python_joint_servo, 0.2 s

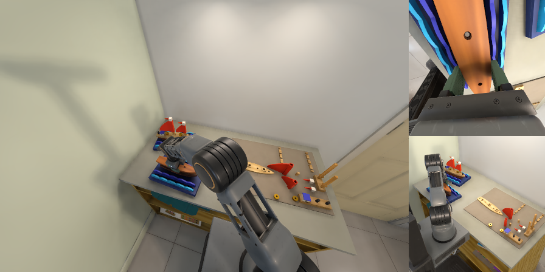R joints -57 44 86 -10 46 -22, 372 436 912, 14 -1 -99, 99 -8 14, 53. Torso joints 526. Base. Camera 18 189 1555, 67 19 -71, 27 -96 0
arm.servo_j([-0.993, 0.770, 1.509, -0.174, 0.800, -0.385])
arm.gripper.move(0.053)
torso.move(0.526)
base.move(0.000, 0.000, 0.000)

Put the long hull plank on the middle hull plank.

arm.servo_j([-0.993, 0.783, 1.516, -0.177, 0.779, -0.380])
arm.gripper.move(0.043)
